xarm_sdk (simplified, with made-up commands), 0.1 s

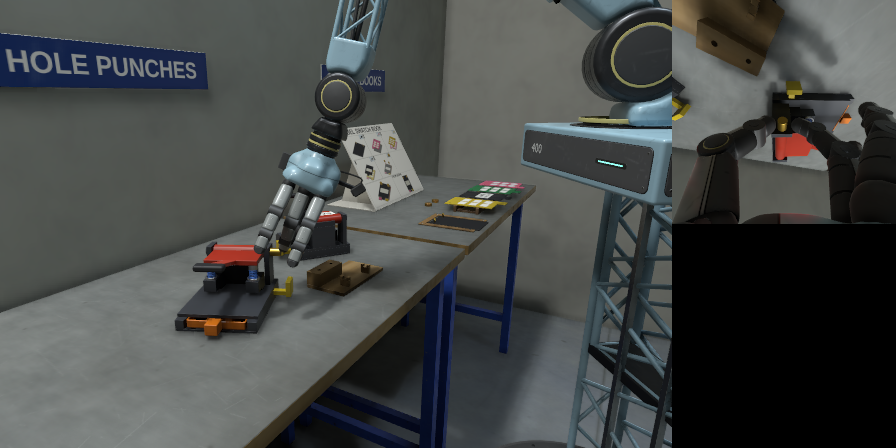R 624 -105 118, 37 1 -93, 14 99 7, 21, tips 0 -24 175, 30 104 172, 0 21 178, -30 104 172. Base. Camera 589 745 378, -6 -96 -26, -100 7 -1
arm.set_servo_cartesian([624.1, -105.3, 118.4, 175.9, 21.6, 170.2])
arm.set_gripper_position(117)
arm.move_thumb(0.0, -23.5, 175.3)
arm.move_index(30.3, 103.6, 171.7)
arm.move_middle(0.0, 20.8, 177.9)
arm.move_ring(-30.3, 103.8, 171.7)
base.move(0.0, 0.0, 0.0)

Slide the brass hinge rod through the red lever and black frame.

arm.set_servo_cartesian([601.1, -100.9, 152.2, 175.8, 21.5, 170.2])
arm.set_gripper_position(207)
arm.move_thumb(0.0, -33.5, 175.3)
arm.move_index(30.3, 120.6, 160.7)
arm.move_middle(0.0, 29.8, 177.9)
arm.move_ring(-30.3, 118.8, 161.7)
base.move(-0.1, 0.0, 0.0)
